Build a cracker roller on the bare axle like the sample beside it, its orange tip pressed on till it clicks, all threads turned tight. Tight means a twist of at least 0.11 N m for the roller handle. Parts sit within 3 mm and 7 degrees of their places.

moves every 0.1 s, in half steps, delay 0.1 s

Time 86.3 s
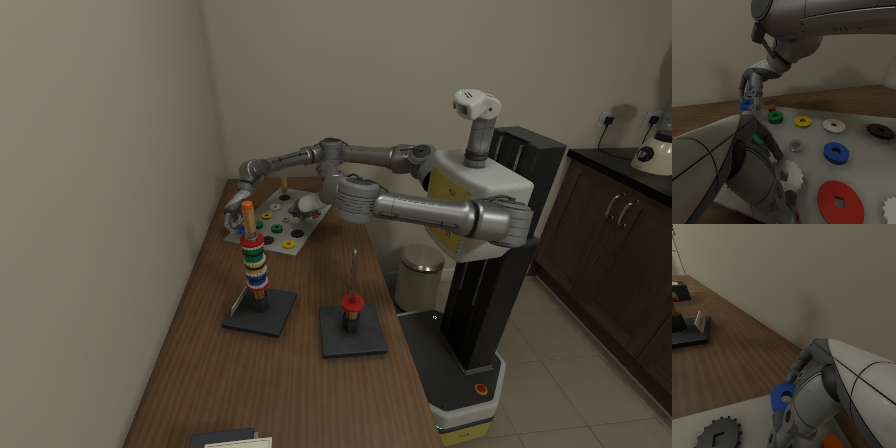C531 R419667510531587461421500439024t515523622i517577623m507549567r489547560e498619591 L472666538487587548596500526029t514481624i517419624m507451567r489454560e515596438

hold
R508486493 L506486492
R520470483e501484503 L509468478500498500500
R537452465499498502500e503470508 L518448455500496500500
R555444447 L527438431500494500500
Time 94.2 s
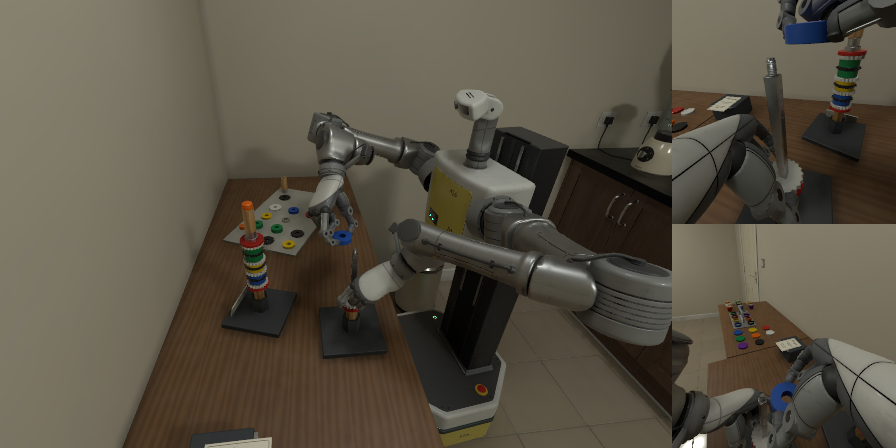C531 R506607410540587470439500421024t515523622i517577623m507549567r489547560e492580534 L512648405468587538577500564033t514482626i516416628m507451567r489454560e605583341

L528486465
L537482451t500501500i500500499m500501503r500501503
L538482436m500501506r500502506
L534482426t500502500i501499499m500501506r500502508
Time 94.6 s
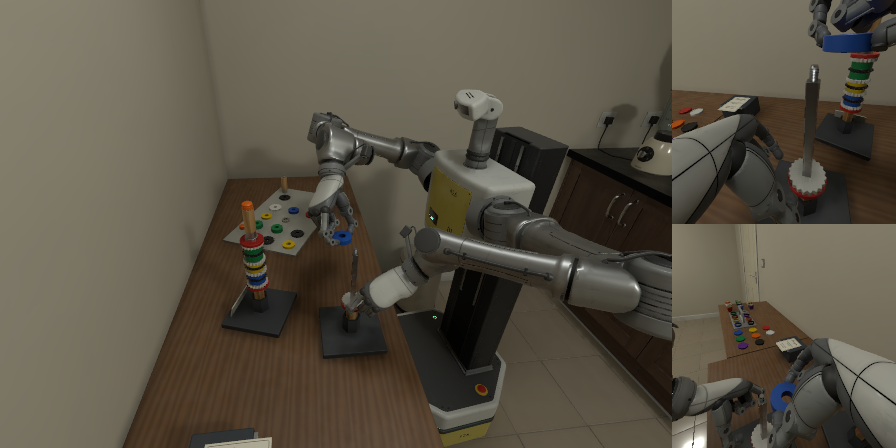C531 R506607410540587470439500421024t515523622i517577623m507549567r489547560e492580534 L519645395468587538577500564033t514483626i516416627m507452570r489455563e623581342

L531486419i500498500m500500507r500502507
L525488417m500500506r500501505
L520492423m500500505e558502518
L516494432
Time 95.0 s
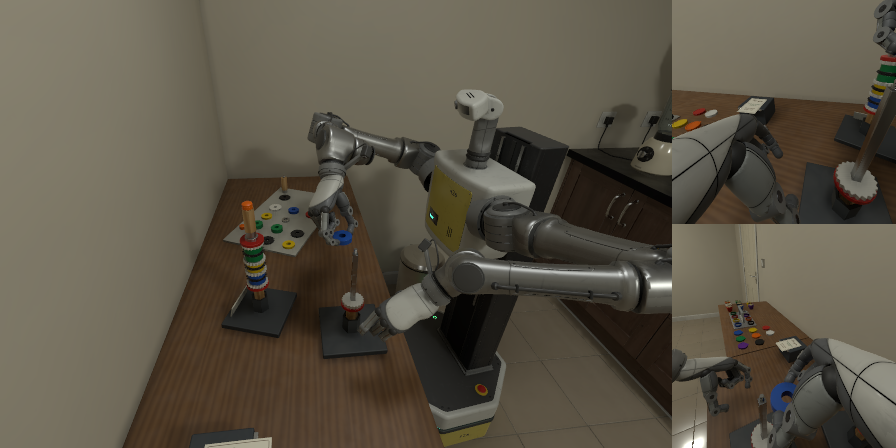C531 R506607410539587470439500421024t515523622i517577623m507549567r489547560e492580534 L525642376468586539577500564035t514484626i516414627m507453579r489457571e641581346

L511496450m500500502r500500501
L507498468
L503498484
hold
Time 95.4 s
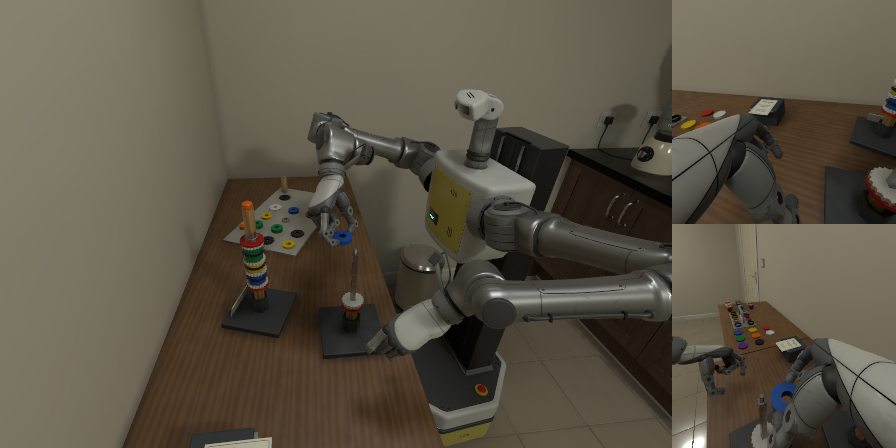C531 R506607410540587470439500421024t515523622i517577623m507549567r489547560e492580534 L526642369468586539577500564035t514484626i516414627m507453580r489457571e645581348

hold
hold
R515498492
R527498482
R536498477
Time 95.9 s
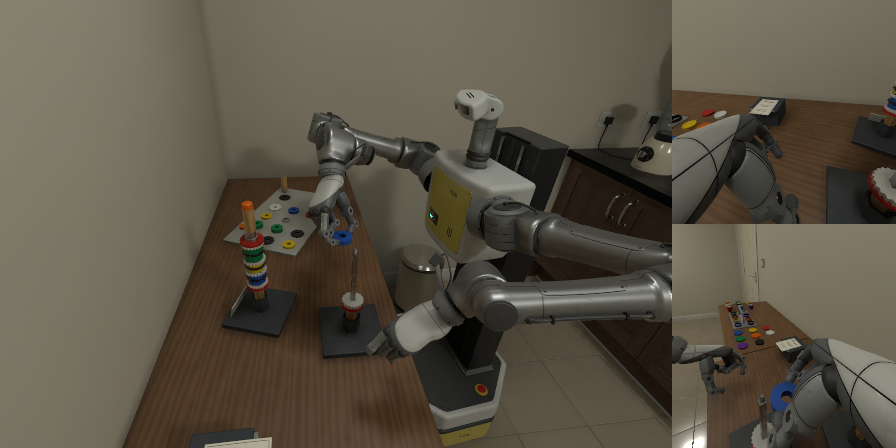C531 R508607409540587470439501421024t515523622i517577623m507549567r489547560e493580532 L526642369468587538577500564035t514484626i516414627m507453580r489457571e645581348

R535498479
R525500486
R514502494
R505504498
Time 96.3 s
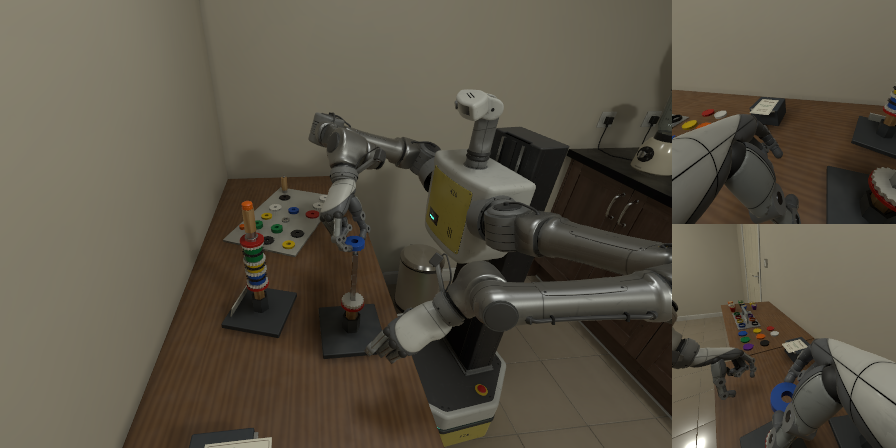C531 R513608404539587470439501421024t515523622i517577623m507549567r489547560e494579528 L526642369468586538577500564035t514484626i516414627m507453580r489457571e645581348

R504508502
R501512503
R503516504
R503518504t504514497
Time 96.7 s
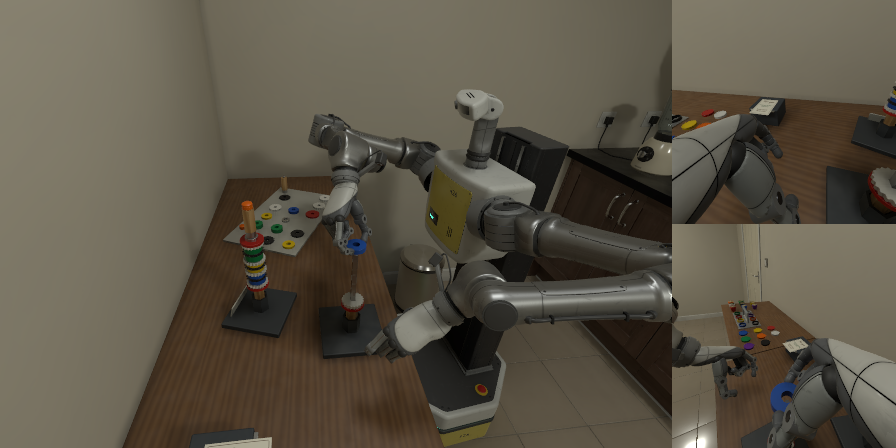C531 R513610404539587470439500421024t515523622i517577623m507549567r489547560e493581528 L526642369468586538577500564035t514484626i516414627m507453580r489457571e645581348

R501520503t504514497
R501528503t504514497
R501540503t504514497
R501562503t504514497e491536500
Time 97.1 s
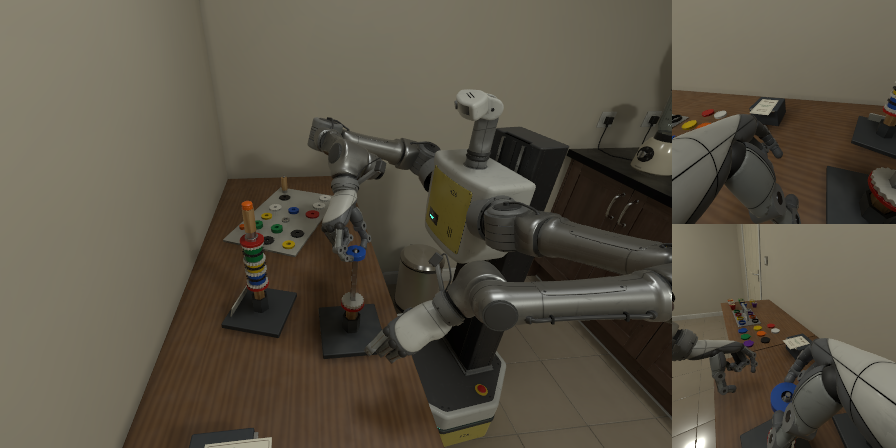C531 R514616404539587470439500421024t515523622i517577623m507549567r489547560e492585528 L526642369468586538577500564035t514484626i516414627m507453580r489457571e645581348

R501582503t504514497
R501592503t504514497
R503592504t504514497
R503582504t504514497
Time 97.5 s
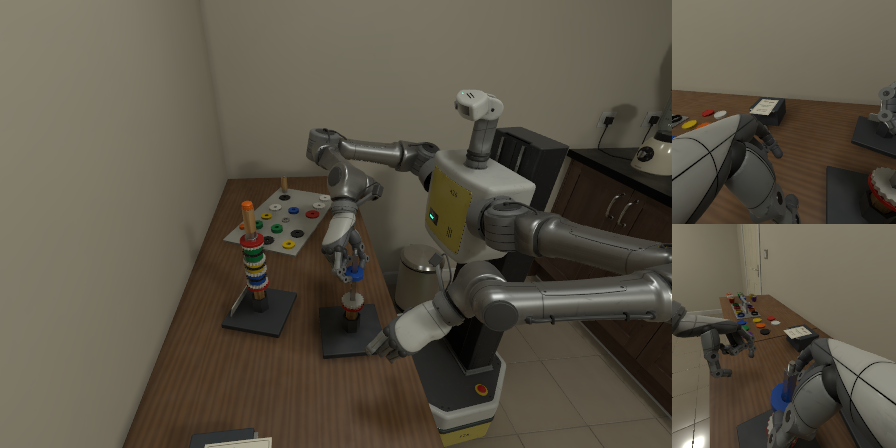C531 R513636404540587470439501421024t515523621i517577623m507549567r489547560e490597528 L526642369468587538577500564035t514484626i516414627m507453580r489457571e645581348

R503568504t504514497
R503544504t504514497
R502526501t503511498i501490497
R502510501t501504499i500496499
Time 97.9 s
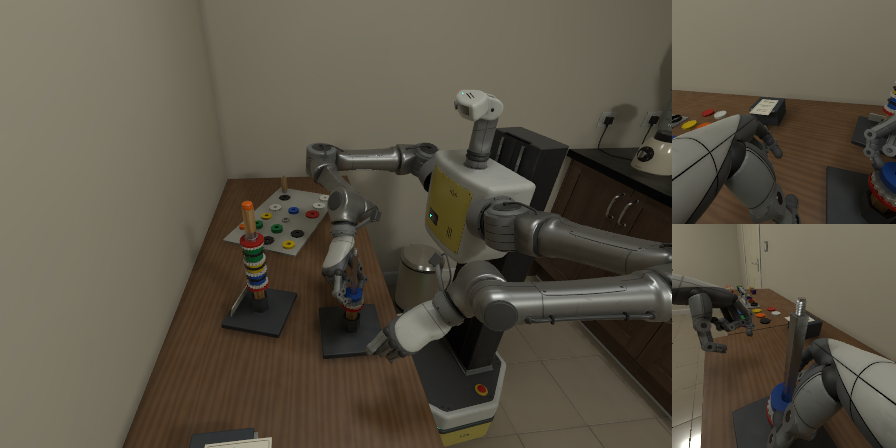C531 R514646404540587470439500421024t515523621i517577623m507549567r489547560e489606528 L526642369468587538577500564035t514484626i516414627m507453580r489457571e645581348

Rt500499500i501500500e500494500
Ri500501500
Rt500499500
Ri500501500
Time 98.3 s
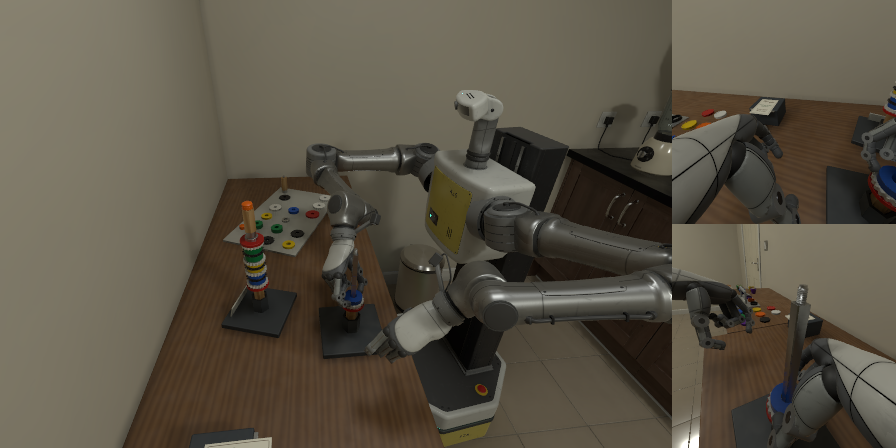C531 R514647404540587470439500421027t515521622i517579623m507549567r489547560e489605528 L526642369468586538577500564035t514484626i516414627m507453580r489457571e645581348

Rt500497501i500502500
Rt499496502i499504500
Rt499496502i499503500
hold
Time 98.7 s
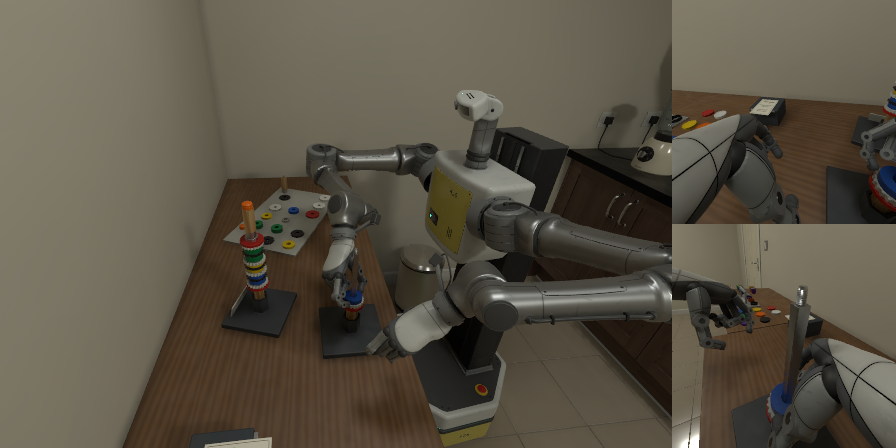C531 R514647404540587470439500421031t514518623i516583623m507549567r489547560e489605528 L526642369468586538577500564035t514484626i516414627m507453580r489457571e645581348

Rt499497501 L498496504t500499498i500501498
L479486510t500498500i500502500
Rt500500499i500500501m500499504r500498503 L458472517t500493499i501507499m500500498r500500498
Rt500502499m500499506r500497507 L432460529500498500500t500499499i500501500m500501500r500499500
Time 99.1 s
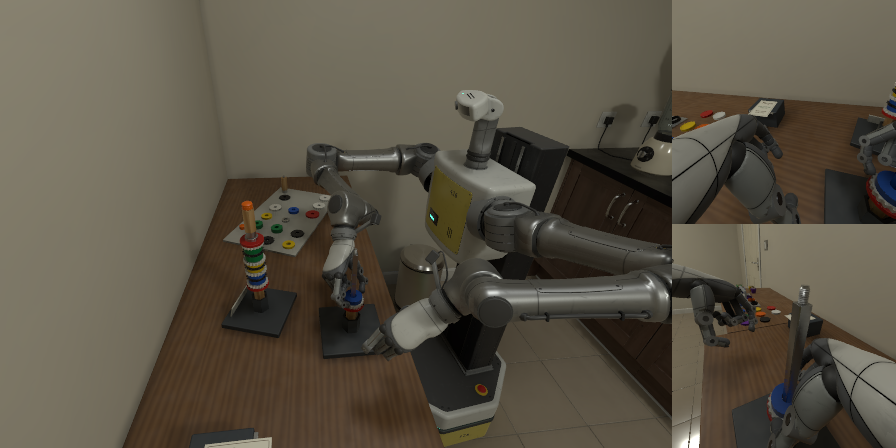C531 R514647404539587470439501421034t514516623i516583624m507549568r489546561e489605528 L521640371468586539577500564031t514482625i516417626m507453580r489457571e640581346

R497498505i500500501m500500506r500497507 L418452540t500497500i501504499m500500499r500500499
R489494513m500500507r500499506 L413448551t500492499i501508497m500500497r500500497
R475490523m500500506r500500504 L415450559t500502500i500498499m500500501r500500501
R458486540m500499505r500500503 L422456568499498502500t500500498i500500499m500500501r500500501e383490494
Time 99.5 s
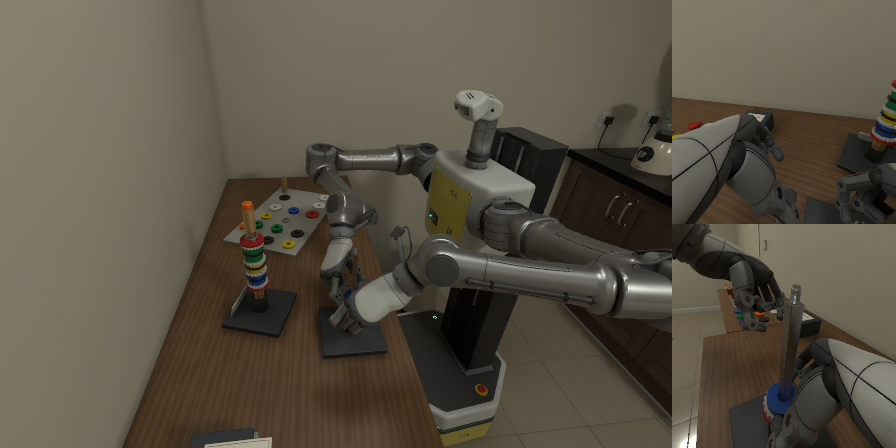C531 R511647406539587470439501421032t514518623i516583625m507548577r489543569e489604530 L503630380468586539576499565022t515476624i517423624m507453578r489456569e619581341

R442486554 L426462577499496502500t499506499i499494500m500500502r500500502e383484503
R431488568 L433468587r500500501
R426490577 L441476593
R428494583 L450482598500498500500
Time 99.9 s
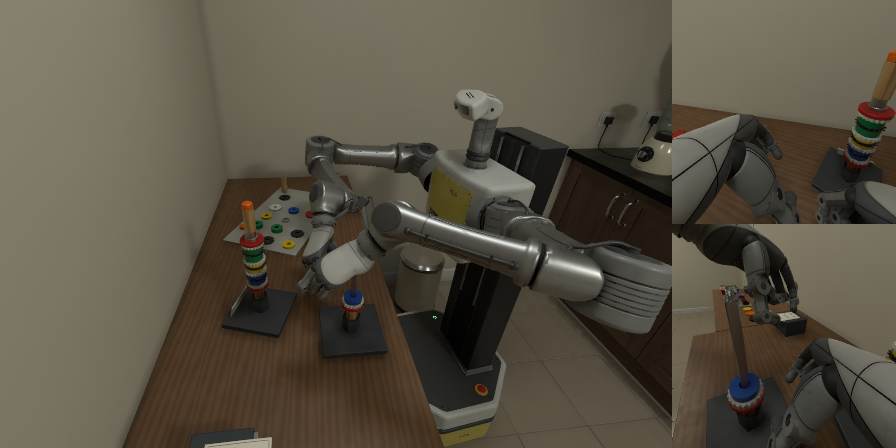C531 R495644422539587470439500421031t514518623i516583625m507547580r489543571e487601545 L487623400467586538575500566031t514482623i516417624m507453580r489456571e594578343

R431498586 L458488604i500499500
R435500591 L465496608499498502500
R440502595e512492580 L472502611e392484552
R446504596e515492579 L480506613500498500500e398482557
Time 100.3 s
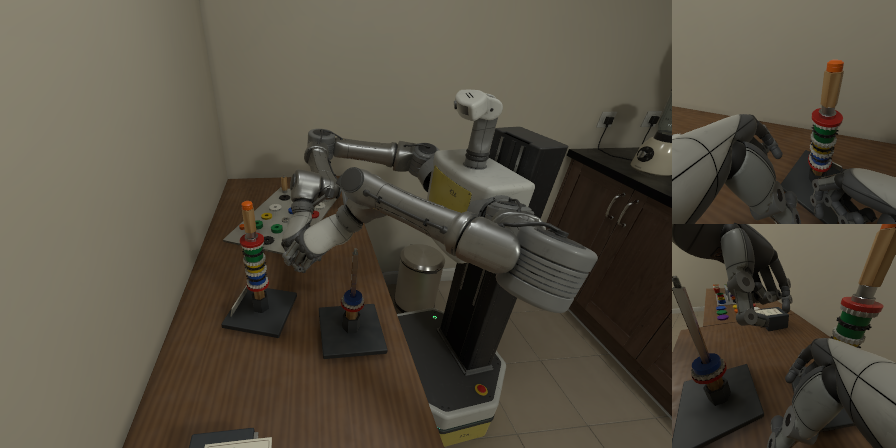C531 R482645438539587470439500421031t514518623i516583625m507547580r489543571e489600563 L480623420466586537574500567031t514482623i516416624m507453580r489456571e572575352

R450506598e518498576 L487512612e402484563
R453508600e521504575 L493520610e405494567
R457510601e524508574 L496524612500498500500
R460510603e527506571 L500530609
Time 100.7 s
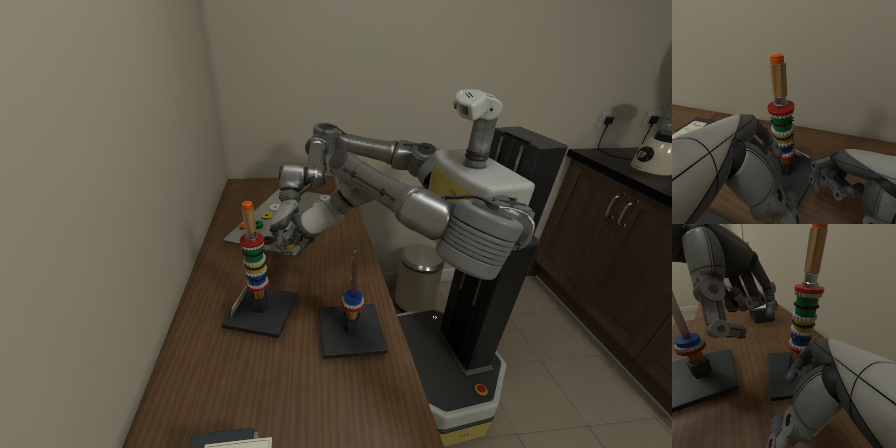C531 R471647462539587470439500421031t514518623i516583625m507547580r489543571e494600580 L478628446466587537573499568032t514482623i516416624m507453580r489456571e552572366

R464510605 L503534606
R468510605 L506538606499498502500
R471510604 L505540603
R475510606 L503544602500498500500
